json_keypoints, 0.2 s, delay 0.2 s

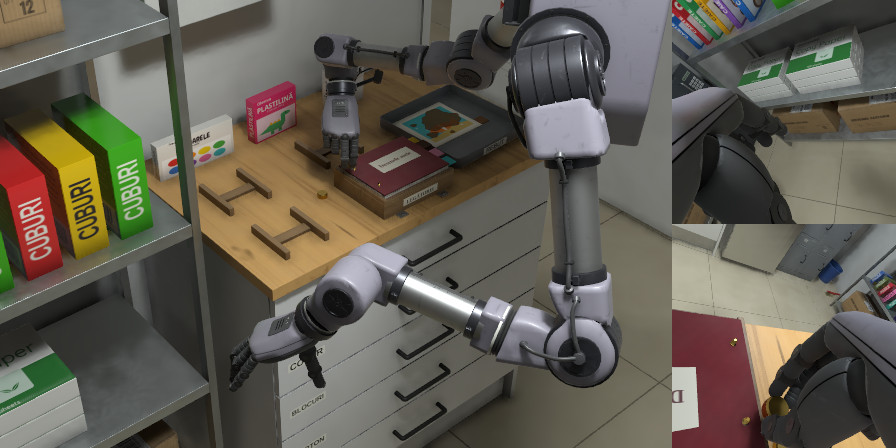R 434 -390 91, 1 0 -100, -24 97 -1, 15, tips 15 31 125, 22 61 126, 5 60 125, -12 42 57, -27 39 52. L 382 347 179, 0 0 -100, -100 0 0, 96, tips 15 12 123, 26 -105 124, 5 -106 125, -16 -106 122, -40 -102 103. Base. Camera 66 1365 1239, 18 -79 -59, -98 -22 0
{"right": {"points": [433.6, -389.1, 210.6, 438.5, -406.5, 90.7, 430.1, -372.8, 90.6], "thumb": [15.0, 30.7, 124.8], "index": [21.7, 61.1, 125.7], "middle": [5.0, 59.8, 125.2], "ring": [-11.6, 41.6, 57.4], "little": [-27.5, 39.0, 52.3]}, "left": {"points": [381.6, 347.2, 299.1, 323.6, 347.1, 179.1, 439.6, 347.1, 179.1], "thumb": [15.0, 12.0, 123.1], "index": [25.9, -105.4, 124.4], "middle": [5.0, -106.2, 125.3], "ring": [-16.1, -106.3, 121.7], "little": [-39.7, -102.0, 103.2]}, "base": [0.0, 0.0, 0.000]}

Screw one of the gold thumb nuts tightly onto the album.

{"right": {"points": [424.1, -405.7, 201.7, 428.3, -415.4, 81.8, 420.4, -396.5, 81.7], "thumb": [15.4, 40.2, 121.9], "index": [21.7, 57.4, 123.9], "middle": [5.0, 56.6, 124.3], "ring": [-11.4, 40.9, 58.0], "little": [-27.1, 38.4, 52.9]}, "left": {"points": [381.2, 347.6, 299.0, 323.2, 347.5, 179.1, 439.2, 347.5, 179.0]}}
